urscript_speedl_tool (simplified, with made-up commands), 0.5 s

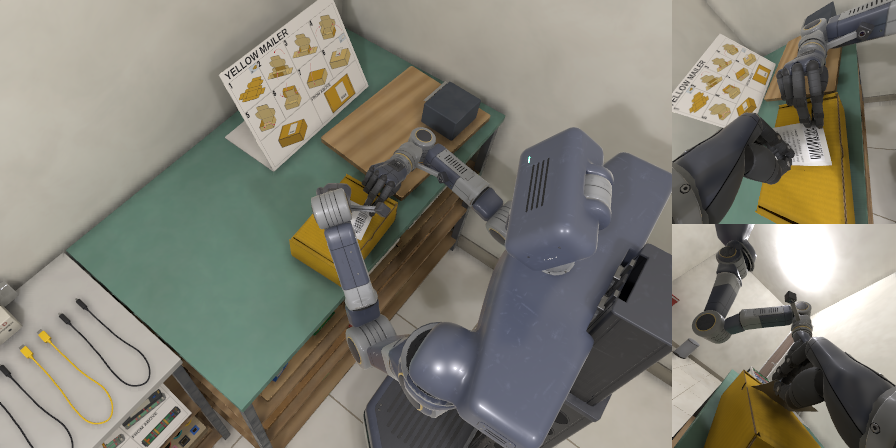R 80 1135 750, -58 48 -66, -22 -87 -44, 0, tips 15 37 123, 24 47 124, 6 50 124, -10 43 56, -22 42 51. L 11 1133 726, 0 100 0, -5 0 -100, 0, tips 13 -40 122, 22 -49 125, 4 -50 125, -12 -51 122, -27 -53 109. Base. Camera 2039, 0 85 53, 100 0 0

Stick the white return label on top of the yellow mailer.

right: speedl(in_tool([0.002, -0.022, 0.000, 0.00, 0.00, 0.00]), a=5)
right: rq_move(255)
right: set_thumb([0.000, 0.000, 0.000])
right: set_index([0.000, 0.000, 0.000])
right: set_middle([0.000, 0.000, 0.000])
right: set_ring([0.000, 0.000, 0.000])
right: set_little([0.000, 0.000, 0.000])
left: speedl(in_tool([0.019, -0.024, 0.054, 0.00, 0.00, 0.00]), a=5)
left: rq_move(255)
left: set_thumb([0.000, 0.000, 0.000])
left: set_index([0.000, 0.000, 0.000])
left: set_middle([0.000, 0.000, 0.000])
left: set_ring([0.000, 0.000, 0.000])
left: set_little([0.000, 0.000, 0.000])
set_base([0.000, 0.000, 0.000])
